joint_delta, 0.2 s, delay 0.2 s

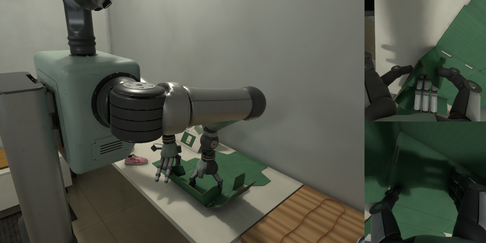R joints 86 7 -123 83 -56 0 46, 500 -33 19, 0 0 -100, -51 86 0, 104, tips 0 -62 145, 23 60 147, 0 60 147, -23 61 146. L joints 81 37 -111 112 -56 -13 5, 420 101 59, 0 -21 -98, 91 41 -9, 46, tips 0 32 129, 23 -103 129, 0 -31 131, -23 -103 129. Torso joints 813. Base. Camera -161 -653 702, 59 71 -38, 78 -63 2

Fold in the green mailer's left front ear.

R488495493488510492497506t500497500i500503500m500503500r500500500 L445448563485453461913495t500498500i500502502m500505498r500503503 T499 B500500500
